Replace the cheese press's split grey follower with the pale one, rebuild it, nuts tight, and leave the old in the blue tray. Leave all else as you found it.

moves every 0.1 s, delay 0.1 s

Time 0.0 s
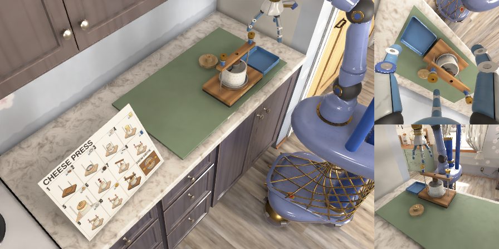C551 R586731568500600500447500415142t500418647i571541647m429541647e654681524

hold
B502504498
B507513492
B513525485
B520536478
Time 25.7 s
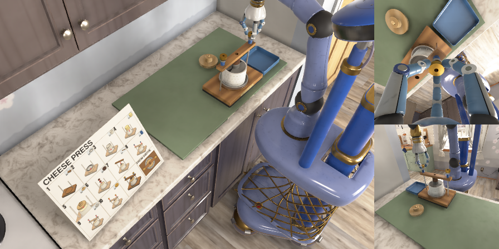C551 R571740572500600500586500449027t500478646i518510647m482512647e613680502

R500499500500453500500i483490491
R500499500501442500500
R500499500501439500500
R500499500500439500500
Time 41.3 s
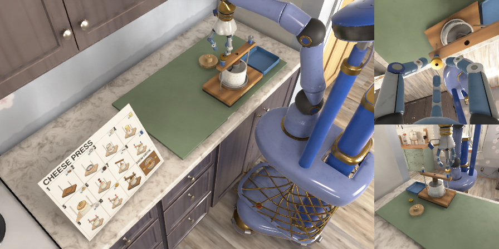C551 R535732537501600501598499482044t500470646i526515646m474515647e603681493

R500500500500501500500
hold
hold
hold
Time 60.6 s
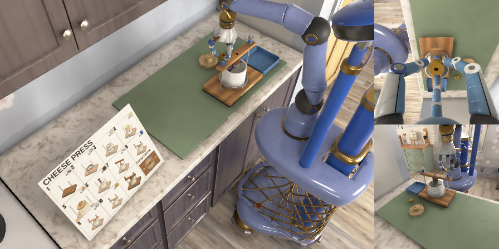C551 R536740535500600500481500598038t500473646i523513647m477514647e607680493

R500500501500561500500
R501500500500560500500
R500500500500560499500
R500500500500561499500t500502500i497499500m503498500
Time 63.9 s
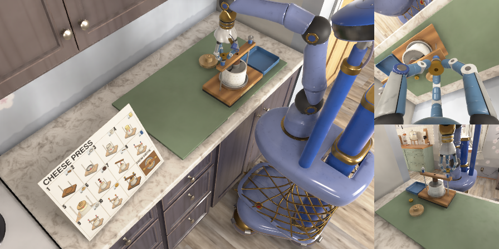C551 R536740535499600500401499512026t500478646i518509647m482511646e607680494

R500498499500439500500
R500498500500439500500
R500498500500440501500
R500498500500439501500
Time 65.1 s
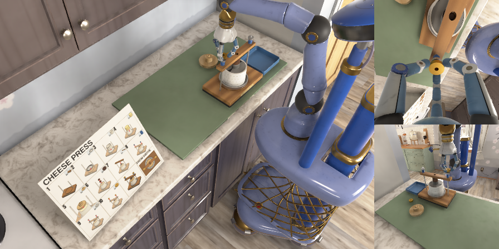C551 R536739535500600500561499420031t500476646i521511647m480512647e607680495

Rt500500499i502500499
Rt500501500i502501500m498501500
Rt500499500i502502499
R501501500i501502500m498501500
Rt500498501
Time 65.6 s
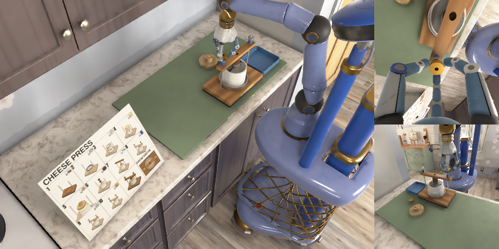C551 R536739535500600500560500420036t500475646i523512647m478513647e607680495

R500500500i500501500
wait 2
R500500500500525500500
R500500500500550500500
R500499500500559500500
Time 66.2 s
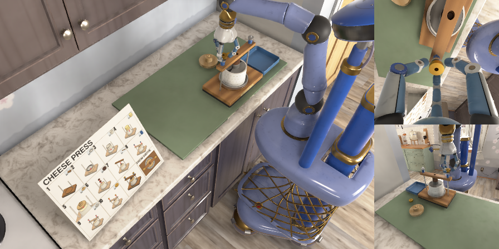C551 R536740535500600500549500413038t500473647i523513647m477514647e608680495

R500499500500560499500
R500500500499560499500
R500500500500560500500
R500500500500561500500
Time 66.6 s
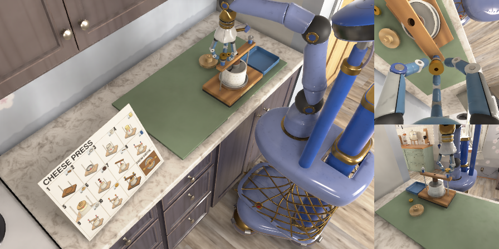C551 R536739535500600500463500407038t500473647i523513647m477514647e608680495

R500500500500560500500
R500500501499561500500
R500500500499561500500
R500500500500560499500
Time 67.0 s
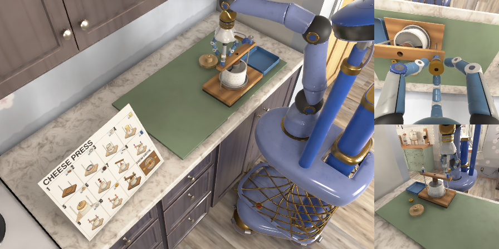C551 R536740535499600500404499471038t500473647i523513647m477514647e608680495

R500500500500560499500
R500499500500560500500
R501499500500561500500
R500500500500560500500
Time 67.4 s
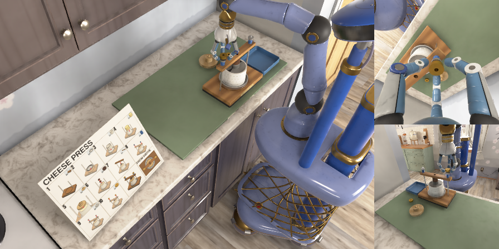C551 R536740535500600500418500557038t500473647i523513647m477514647e608680495

R500500500500560500500
R500500500500560500500
R500500500500561500500
R500500500500560500500
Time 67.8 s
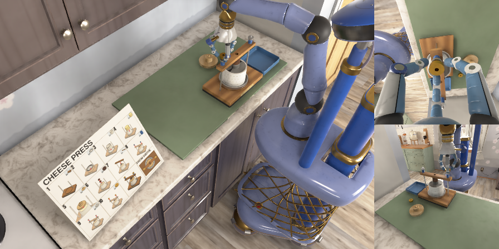C551 R536740535500600501493499600038t500473647i523513647m477514647e607680495

R500499500500561500500
R500499500500561500500
R500500500500560500500t500503500i497499500m503498500
R500500500500560500500t500506500i495498500m505497500
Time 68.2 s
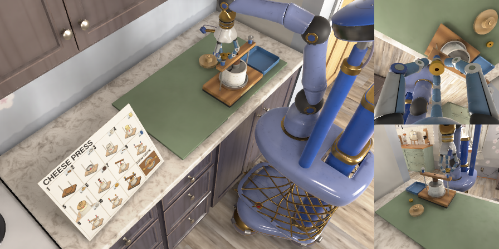C551 R536739535501600500573499568038t500473647i523513647m477514647e607680495

R501500500500557500500e498500496
R500500500500536500500t500506500i495497500m505497500
R500500500500513500500t500501500i498499500m501499500
Rt500505498i493496497m507496497
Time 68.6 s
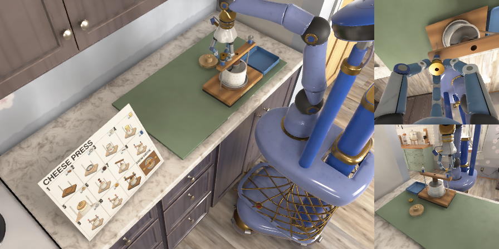C551 R536740535500600500600500500029t500478647i520512647m481511647e607680494

Rt500509496i488493494m512493494
R500500500500496500500t500512494i486492492m515492492
R500499500500476500500i486492492m515492492
R500499500500454500500i486492493
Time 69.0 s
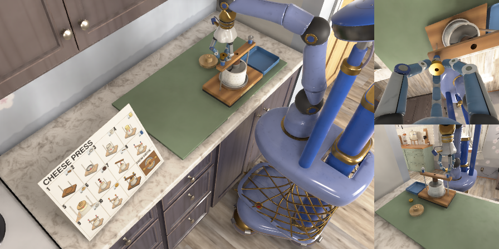C551 R536740535500600500600500500026t500479647i519511646m482510647e607680494

R500499500500443500500t500512495i485492493m516491492
R500499500500441501500t500513494i483490491m518490490
R500499500500440501500t500515493i481489490m520489489
R500498500500441501500t500515493i481488489m521489488
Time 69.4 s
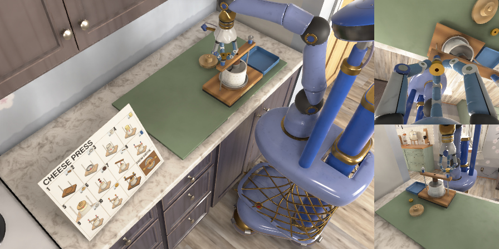C551 R536740535500600500572500569026t500480646i518511646m482510647e607680494

R500499500500441500500
R500499500500441500500
R500499500500441501500
R500498500500441501500
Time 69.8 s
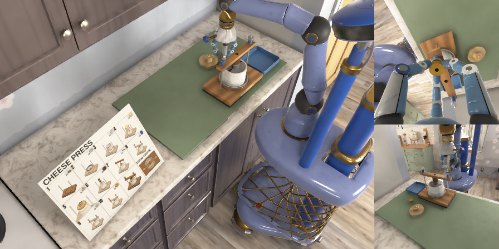C551 R536740535500600500494500600026t500480646i518511646m482510646e607680494

R500498500500441500500
R500499500500440500500
R500499500500440501500
R500498500500441501500
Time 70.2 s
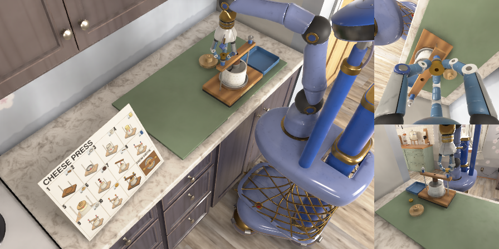C551 R536740535500600500419500559025t500480646i518511646m482510646e608680495

R500498500500441500500
R500499500500441500500
R500499500500441500500
R500498500500441500500
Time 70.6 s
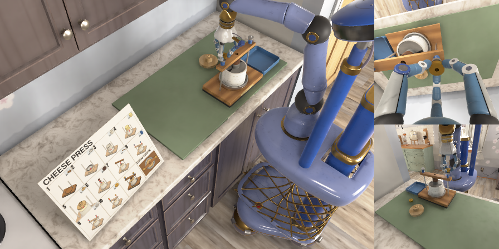C551 R536740535500600500403500476025t500480646i518510646m482510646e608680495

R500498500500441500500
R500499500500441501500
R500499499500442501500
R500498499500441501500
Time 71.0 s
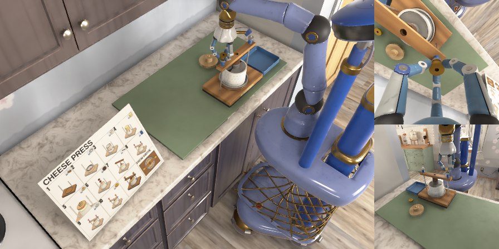C551 R536740535500600499456499410025t500480646i518510646m482510646e608680495

R500499500500441500500
R500500500501443500500
R500499500501456500500
R501498500500471500500i479490489m519489489
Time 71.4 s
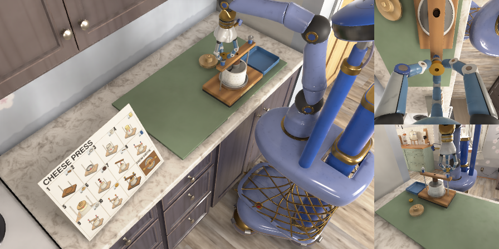C551 R536739535500600500540500408025t500480646i519510646m483511646e607680496

R500498500500478500500
R500499500500479501500
R500499500500479501500
R500498500500484500500
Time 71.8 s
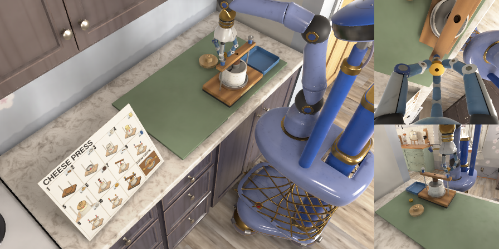C551 R536739535500600500572500430025t500480646i518510646m483511646e608680496

R500498500500492500500
hold
R501500500500500500500
R500500500
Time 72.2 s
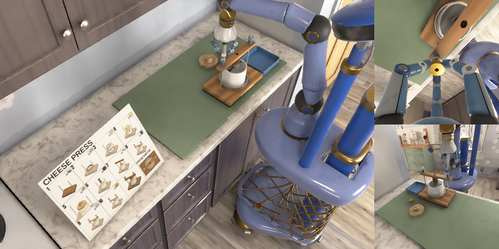C551 R536738535500600500581500442025t500480646i518510646m483511646e608680496

R500497500
R500491500
R496487496500504500500
R489489489500512500500
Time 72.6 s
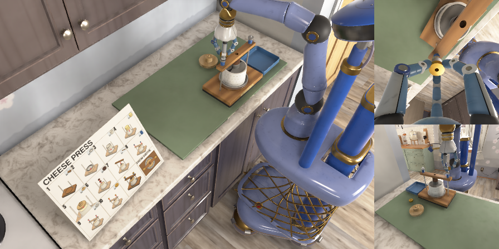C551 R536737535500600500581500442025t500480646i518510646m483511646e608680496

R481498480500523500500
R474512472500533499500
R472526470500540500500
R475538473500543500500
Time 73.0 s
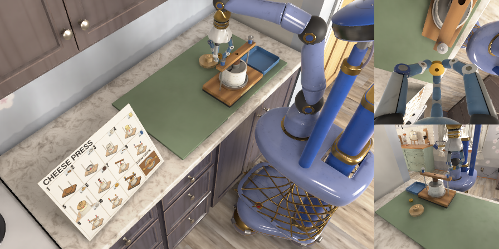C551 R528736527501600500559500419025t500480646i518510646m482511646e603681496

R481546479500543500500
R486551485500543501500
R490553489500543501500
R494554493499542501500
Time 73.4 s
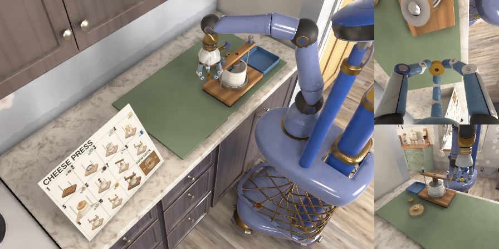C551 R519756518501600500500500400025t500480646i518510646m482511646e597683494

R496556496500543501500
R498556498500543500500
R500554499500543500500
R500550500500543501500
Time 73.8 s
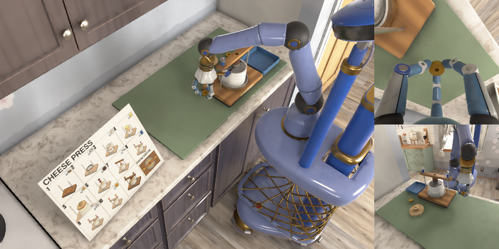C551 R517779515501600500441500419025t500480646i518510646m482511646e589685494

R501541500500539501500
R501528501500531501500
R500515501500519500500t500509497i488494495m511493495
R501507500500509500500t500501500i499499500m501499500
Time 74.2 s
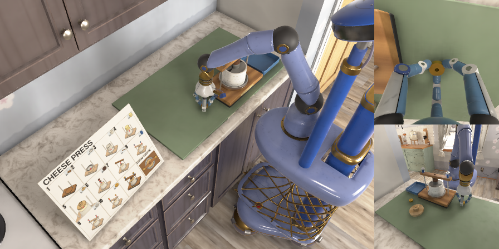C551 R517797515500600500407500463025t500480646i518511646m482511646e582689493

Rt500499500i501500500m499500500
Rt500499500i501501500m499501500
Rt500498499i501501499m499501499
Rt500497500i502501500m498501500
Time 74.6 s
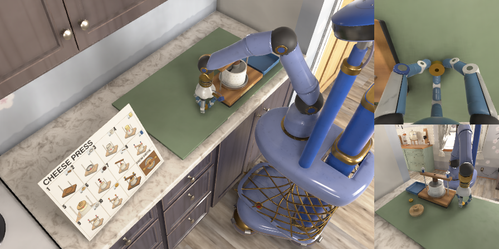C551 R517799515500600500404500471030t500478646i520511646m480512646e581690493

Rt500492500i506504500m493504500
Rm492504500
Rt500493500m492504500
Rt500496500i502501500m494503500
R500497500m499500500
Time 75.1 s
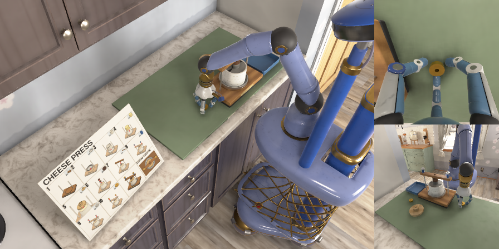C551 R517799515500600500404500471044t500470646i525515646m474515646e581690493

R500491500t500501500i499499500
R500480500t500507498i491495497m509495497
R500468500t500513496i484491493m516491494
R500458501t500502501i500500501m502499501
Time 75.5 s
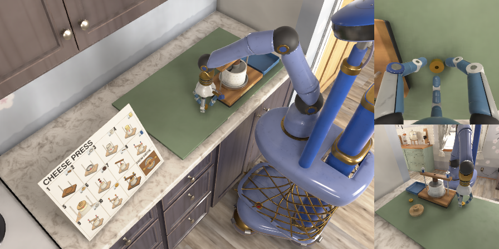C551 R517795515500600500404500470042t500470646i524514646m474515646e583688493

R501451501t500500501i500500501m500500501
R503448502t500496503i508505504m494503504
R504448503t500498501m497502502
R505449505
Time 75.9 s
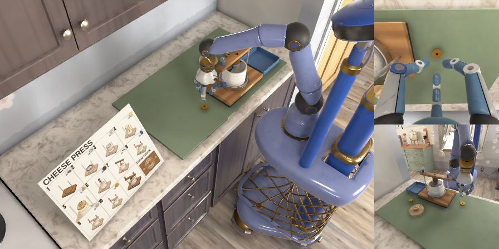C551 R518775515499600500404499471033t500474646i519511645m479512645e592684492

R508448507
R511450510i501500500
R515452513
R519456518
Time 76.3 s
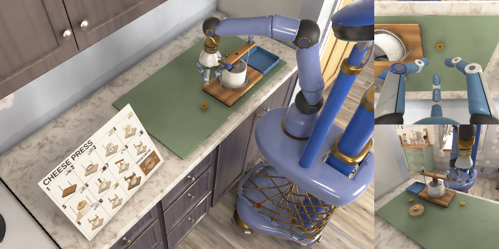C551 R521753518499600500404499471038t500473647i523514646m477513647e599682493

R524461524
R525471529
R524483530
R518493524
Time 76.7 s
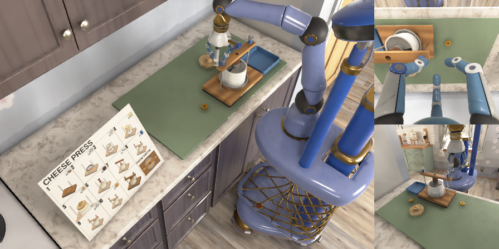C551 R531736528499600500404499471038t500473647i523513646m477514647e606680494

R510501514
R504504506
R502503502
R501502501
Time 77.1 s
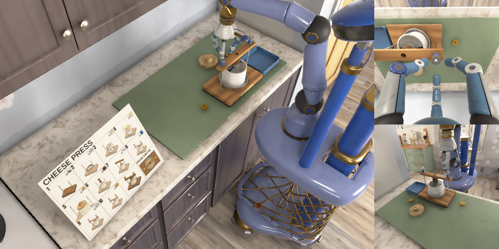C551 R536735535500600500404500471038t500473647i523513646m477514647e607680495

hold
hold
hold
R500504500
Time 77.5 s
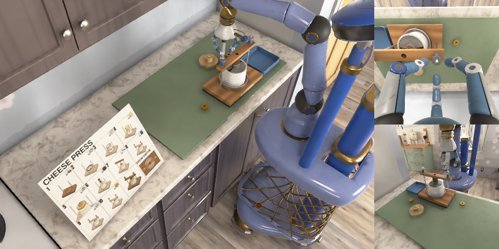C551 R536736535500600500404500471038t500473647i523513646m477514647e607680495

R500511500
R500519500
R500524500t500503500i498499500m502499500
R500521500t500504499i496498499m504497499
